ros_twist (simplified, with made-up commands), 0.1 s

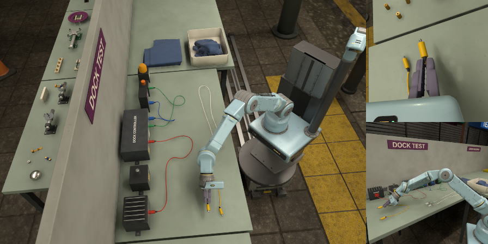R 783 167 67, 53 63 -57, 76 -65 -1, 4. Base. Camera 1162 559 1297, -37 -52 -77, -78 62 -5

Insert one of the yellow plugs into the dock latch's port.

twist: {linear: {x: 0.026, y: -0.131, z: 0.059}, angular: {x: 0.14, y: -0.21, z: -0.99}}
gripper: {position: 0.000}
cmd_vel: {linear: {x: 0.000, y: 0.000}, angular: {z: 0.00}}
